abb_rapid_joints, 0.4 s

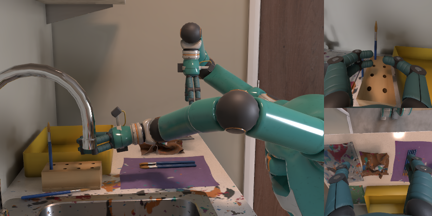R joints 142 80 -62 110 128 -115 -17, 386 -209 176, -1 0 -100, 0 100 0, 126, tips 0 -75 146, 12 74 147, -12 74 147. L joints 139 53 -107 99 -160 69 19, 752 97 120, 99 6 -12, 6 -100 -1, 19, tips 0 18 129, 12 -18 131, -12 -17 131. Torso joints 331. Base. Camera 637 1159 412, -11 -98 -18, -99 11 -1
T_ROB_R: MoveAbsJ [142.4,80.2,-62.5,109.8,128.1,-114.9,-17.1], vmax, fine, tool0;
T_ROB_R: g_MoveTo 126.1;
T_ROB_R: Set_thumb [0.0,-74.9,145.6];
T_ROB_R: Set_index [11.5,73.6,146.7];
T_ROB_R: Set_middle [-11.5,73.6,146.7];
T_ROB_L: MoveAbsJ [139.3,53.2,-106.7,98.7,-159.7,69.3,19.2], vmax, fine, tool0;
T_ROB_L: g_MoveTo 18.7;
T_ROB_L: Set_thumb [0.0,18.3,129.3];
T_ROB_L: Set_index [11.5,-17.7,130.8];
T_ROB_L: Set_middle [-11.5,-17.4,130.6];
Set_torso [331.1];
Set_base [0.0,0.0,0.0];

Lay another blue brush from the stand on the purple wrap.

T_ROB_R: MoveAbsJ [142.3,80.2,-62.5,109.9,128.1,-114.8,-17.0], vmax, fine, tool0;
T_ROB_L: MoveAbsJ [144.5,46.9,-122.1,89.1,-164.1,62.4,33.2], vmax, fine, tool0;
T_ROB_L: g_MoveTo 19.0;
T_ROB_L: Set_thumb [0.0,18.3,129.2];
T_ROB_L: Set_index [11.5,-17.8,130.8];
T_ROB_L: Set_middle [-11.5,-17.5,130.5];
Set_base [-0.1,0.2,0.0];
